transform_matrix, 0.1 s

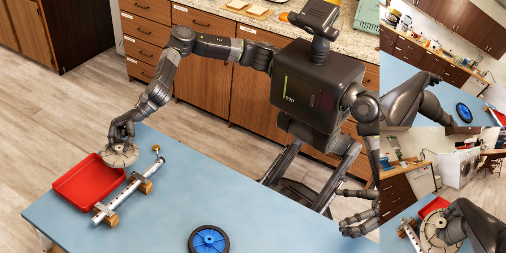R 707 -287 998, 54 39 -74, 57 -82 -1, 13, tips 15 28 124, 16 67 125, 7 45 63, -10 43 56, -22 41 51. L 467 369 1074, 55 -76 -35, -83 -55 -10, 96, tips 15 12 123, 21 -106 124, 4 -106 125, -13 -107 122, -28 -104 102. Base. Camera 1184 543 1899, -52 -54 -66, -72 70 0
right matrix: 0.616 0.568 0.545 0.707 0.415 -0.823 0.388 -0.287 0.669 -0.013 -0.743 0.998; gripper: 0.013; thumb: 0.015 0.028 0.124; index: 0.016 0.067 0.125; middle: 0.007 0.045 0.063; ring: -0.010 0.043 0.056; little: -0.022 0.041 0.051
left matrix: 0.121 -0.828 0.548 0.467 -0.346 -0.552 -0.758 0.369 0.930 -0.098 -0.354 1.074; gripper: 0.096; thumb: 0.015 0.012 0.123; index: 0.021 -0.106 0.124; middle: 0.004 -0.106 0.125; ring: -0.013 -0.107 0.122; little: -0.028 -0.104 0.102
base: 0.000 0.000 0.000

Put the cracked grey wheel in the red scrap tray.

right matrix: 0.627 0.538 0.563 0.752 0.398 -0.843 0.363 -0.312 0.670 -0.004 -0.743 0.973; gripper: 0.000; thumb: 0.017 0.044 0.119; index: 0.018 0.050 0.121; ring: -0.010 0.042 0.056; little: -0.021 0.041 0.051
left matrix: 0.121 -0.828 0.547 0.467 -0.344 -0.552 -0.760 0.369 0.931 -0.097 -0.352 1.074
